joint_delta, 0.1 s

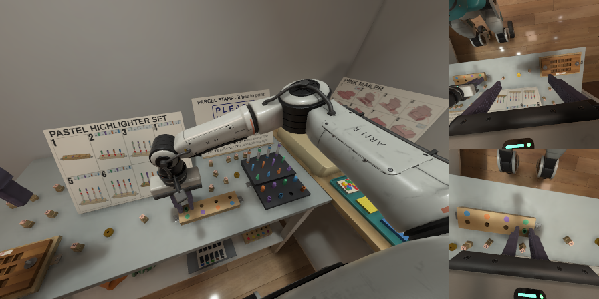R joints 94 7 -109 89 -85 71 -98, 427 17 824, 0 0 -100, 2 100 0, 26. L joints 125 64 -96 109 -67 109 -132, 380 315 1093, 0 0 -100, 0 100 0, 128. Torso joints 336. Base. Head -19 42. Camera 149 -27 1312, 70 -24 -67, -33 -95 0

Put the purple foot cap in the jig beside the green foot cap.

R531534518539519523499500 L500499500500500500501500 B500500500 E501500
